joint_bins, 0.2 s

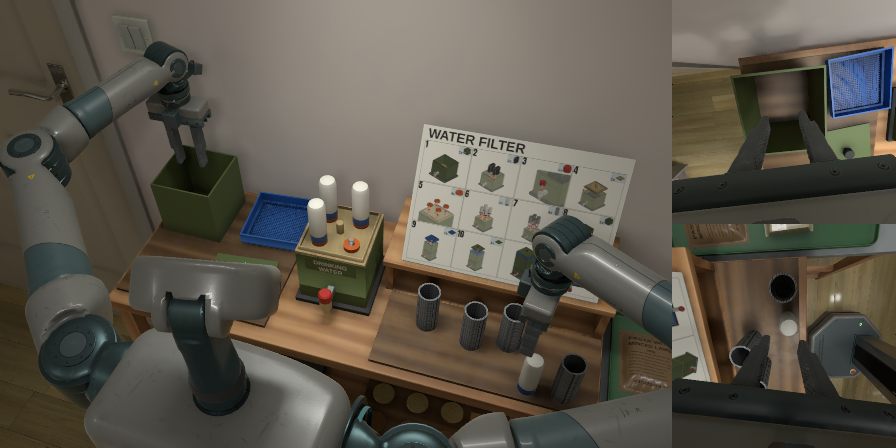R joints 110 66 -109 124 -84 85 -24, 481 -355 160, 0 0 -100, -99 16 0, 44. L joints 99 51 -94 70 -86 94 -157, 696 466 199, 0 0 -100, 6 -100 0, 46. Torso joints 746. Base. Camera -257 -295 1175, 64 27 -72, 35 -94 -4

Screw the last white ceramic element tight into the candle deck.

126 131 128 129 126 128 118 88 128 128 128 128 128 128 128 91 128 128 128 128
